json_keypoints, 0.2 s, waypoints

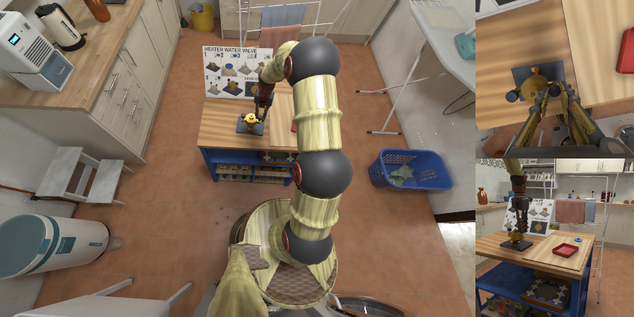R 677 61 121, 0 0 -100, -25 -97 0, 25. Camera 41 194 956, 41 0 -91, 0 -100 0
{"arm": {"points": [676.4, 60.4, 241.1, 682.5, 82.2, 121.2, 671.2, 39.0, 121.1]}}

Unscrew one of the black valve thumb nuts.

{"arm": {"points": [676.8, 58.6, 241.4, 685.8, 87.3, 121.5, 668.2, 30.4, 121.3]}}
